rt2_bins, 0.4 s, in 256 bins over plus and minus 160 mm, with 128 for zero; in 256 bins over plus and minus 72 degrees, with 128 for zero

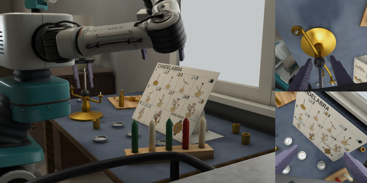R 428 -235 306, 34 19 -92, 48 -88 0, 128. L 346 222 140, -8 -41 -91, 98 -19 0, 51. Base. Camera -299 -1094 401, 57 80 -19, 81 -58 0

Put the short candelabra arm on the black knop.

0 128 128 128 128 128 128 0 188 156 141 129 128 169 154 128 128 128
